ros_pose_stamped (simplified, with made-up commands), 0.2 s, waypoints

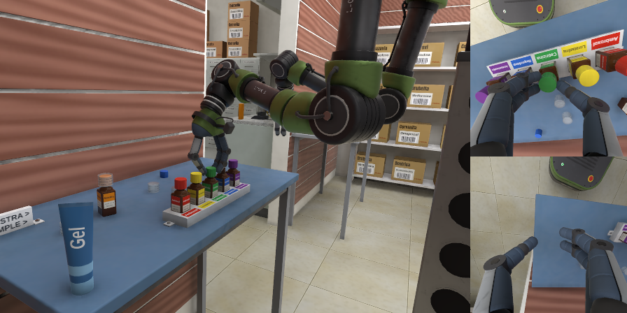R 478 -182 944, -3 6 -100, -42 90 7, 34, tips 0 -26 145, 12 25 147, -12 25 147. L 417 229 885, 0 -6 -100, 12 99 -6, 23, tips 0 20 145, 12 -20 146, -12 -20 147. Base. Camera -155 765 1091, 66 -72 -22, -73 -68 4
right_pose: {position: {x: 0.4777, y: -0.1821, z: 0.9444}, orientation: {x: 0.217, y: -0.976, z: -0.033, w: 0.006}}
right_gripper: {position: 0.0342}
right_thumb: {thumb_x: 0.0000, thumb_y: -0.0262, thumb_z: 0.1451}
right_index: {index_x: 0.0115, index_y: 0.0249, index_z: 0.1468}
right_middle: {middle_x: -0.0115, middle_y: 0.0253, middle_z: 0.1466}
left_pose: {position: {x: 0.4173, y: 0.2291, z: 0.8853}, orientation: {x: -0.061, y: -0.998, z: 0.031, w: 0.000}}
left_gripper: {position: 0.0231}
left_thumb: {thumb_x: 0.0000, thumb_y: 0.0202, thumb_z: 0.1448}
left_index: {index_x: 0.0115, index_y: -0.0197, index_z: 0.1463}
left_middle: {middle_x: -0.0115, middle_y: -0.0202, middle_z: 0.1466}
base: {forward: 0.0000, left: 0.0000, turn_left: 0.000}

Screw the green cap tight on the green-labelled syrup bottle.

right_pose: {position: {x: 0.4775, y: -0.1821, z: 0.9445}, orientation: {x: 0.217, y: -0.976, z: -0.033, w: 0.006}}
right_gripper: {position: 0.0343}
right_thumb: {thumb_x: 0.0000, thumb_y: -0.0258, thumb_z: 0.1451}
right_index: {index_x: 0.0115, index_y: 0.0256, index_z: 0.1463}
right_middle: {middle_x: -0.0115, middle_y: 0.0251, middle_z: 0.1467}
left_pose: {position: {x: 0.4172, y: 0.2288, z: 0.8855}, orientation: {x: 0.006, y: -1.000, z: 0.030, w: 0.002}}
left_gripper: {position: 0.0000}
left_thumb: {thumb_x: 0.0000, thumb_y: 0.0006, thumb_z: 0.1361}
left_index: {index_x: 0.0115, index_y: -0.0038, index_z: 0.1402}
left_middle: {middle_x: -0.0115, middle_y: -0.0036, middle_z: 0.1405}
base: {forward: -0.0001, left: 0.0000, turn_left: 0.000}
